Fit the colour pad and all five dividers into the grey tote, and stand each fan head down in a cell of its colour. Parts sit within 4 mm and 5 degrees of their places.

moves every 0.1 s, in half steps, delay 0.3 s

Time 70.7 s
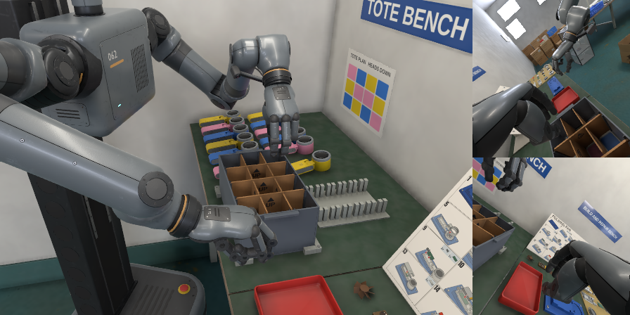C530 R504612360535594503593465510018t517529623i525564624m506564624r487541566e398522343 L520595425500599489482510598018t517470623i525436624m506436625r487459566e488598523

hold
hold
hold
B497500495
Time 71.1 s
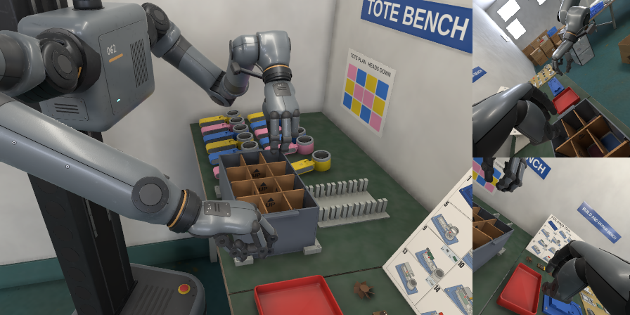C530 R504611360535594503593465510018t517529623i525564624m506564624r487541566e398521343 L521594425500599489482510598018t517470623i525436624m506436625r487459566e488597523

B491500484
B482501468
R492496499 B474501453
L490496498 B468502442
R492496499 L492496499 B463502435
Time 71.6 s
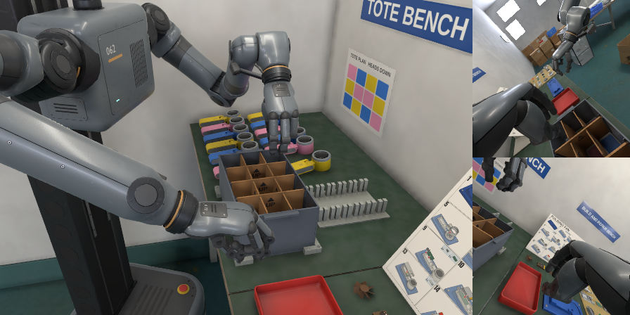C530 R500612358535594502594465507018t517529623i525564624m506564624r487541566e389521344 L518595423500599489485511598018t517470623i525436624m506436625r487459566e486597520

L498498500 B460503430
R500498500 L500500502 B459503429
B460503430
B462502436
